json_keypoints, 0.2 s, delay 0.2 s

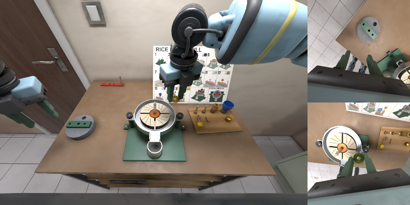R 463 -76 207, 0 0 -100, 35 -94 0, 32. L 373 335 200, 0 1 -100, 52 -86 0, 51. Base. Head 0 47. Camera 183 0 475, 68 0 -73, 0 -100 0
{"right": {"points": [462.2, -76.1, 326.8, 453.5, -51.5, 206.8, 471.7, -100.6, 206.8]}, "left": {"points": [372.7, 334.5, 320.2, 391.2, 305.1, 200.1, 354.6, 365.4, 200.4]}, "base": [0.0, 0.0, 0.000], "head": [0.000, 0.819]}

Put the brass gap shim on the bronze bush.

{"right": {"points": [457.3, -6.7, 364.1, 445.4, 14.5, 244.0, 469.8, -28.6, 244.2]}, "left": {"points": [372.7, 334.8, 320.3, 391.2, 305.2, 200.2, 354.7, 365.5, 200.4]}, "head": [-0.001, 0.816]}
